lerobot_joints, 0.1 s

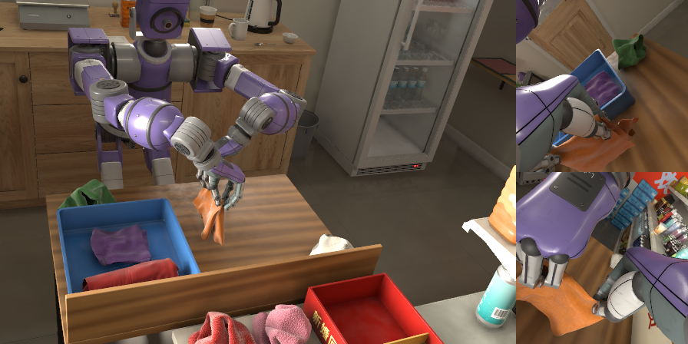R joints 126 3 -84 35 118 -76 -59, 638 55 165, 1 1 -100, 1 100 1, 0, tips 14 35 125, 19 50 125, 5 49 125, -13 47 121. L joints 111 37 -65 92 100 -76 -40, 539 56 152, 9 0 -100, 1 100 0, 0, tips 14 -40 126, 21 -54 127, 4 -53 126, -13 -48 123. Torso joints 340. Base. Camera 1634 -404 927, -75 41 -52, 39 91 16
{"right_j1.pos": 126.2, "right_j2.pos": 2.9, "right_j3.pos": -83.6, "right_j4.pos": 35.4, "right_j5.pos": 118.1, "right_j6.pos": -76.1, "right_j7.pos": -59.1, "right_grip.pos": 0, "right_thumb_x.pos": 13.7, "right_thumb_y.pos": 34.9, "right_thumb_z.pos": 124.6, "right_index_x.pos": 19.1, "right_index_y.pos": 50.0, "right_index_z.pos": 125.4, "right_middle_x.pos": 4.7, "right_middle_y.pos": 49.0, "right_middle_z.pos": 125.0, "right_ring_x.pos": -12.5, "right_ring_y.pos": 47.0, "right_ring_z.pos": 121.3, "left_j1.pos": 111.1, "left_j2.pos": 37.0, "left_j3.pos": -65.2, "left_j4.pos": 92.1, "left_j5.pos": 100.4, "left_j6.pos": -75.9, "left_j7.pos": -39.9, "left_grip.pos": 0, "left_thumb_x.pos": 13.9, "left_thumb_y.pos": -40.3, "left_thumb_z.pos": 126.1, "left_index_x.pos": 20.7, "left_index_y.pos": -53.7, "left_index_z.pos": 126.6, "left_middle_x.pos": 4.1, "left_middle_y.pos": -53.2, "left_middle_z.pos": 126.5, "left_ring_x.pos": -13.2, "left_ring_y.pos": -48.3, "left_ring_z.pos": 122.6, "t1.pos": 339.7, "forward.pos": 0.0, "left.pos": 0.0, "turn_left.pos": 0.0}

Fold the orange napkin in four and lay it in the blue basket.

{"right_j1.pos": 127.0, "right_j2.pos": 7.7, "right_j3.pos": -86.5, "right_j4.pos": 39.3, "right_j5.pos": 120.8, "right_j6.pos": -75.5, "right_j7.pos": -60.4, "right_grip.pos": 0, "right_thumb_x.pos": 16.5, "right_thumb_y.pos": 54.5, "right_thumb_z.pos": 117.9, "right_index_x.pos": 19.9, "right_index_y.pos": 37.9, "right_index_z.pos": 120.9, "right_middle_x.pos": 4.7, "right_middle_y.pos": 44.5, "right_middle_z.pos": 123.0, "right_ring_x.pos": -12.5, "right_ring_y.pos": 47.0, "right_ring_z.pos": 121.3, "left_j1.pos": 111.8, "left_j2.pos": 32.8, "left_j3.pos": -66.2, "left_j4.pos": 91.0, "left_j5.pos": 98.1, "left_j6.pos": -74.7, "left_j7.pos": -37.3, "left_grip.pos": 0, "left_thumb_x.pos": 16.6, "left_thumb_y.pos": -66.1, "left_thumb_z.pos": 116.6, "left_index_x.pos": 19.8, "left_index_y.pos": -38.0, "left_index_z.pos": 120.4, "left_middle_x.pos": 4.3, "left_middle_y.pos": -45.6, "left_middle_z.pos": 122.8, "left_ring_x.pos": -12.7, "left_ring_y.pos": -47.3, "left_ring_z.pos": 121.7, "t1.pos": 339.3, "forward.pos": 0.0, "left.pos": 0.1, "turn_left.pos": 0.0}
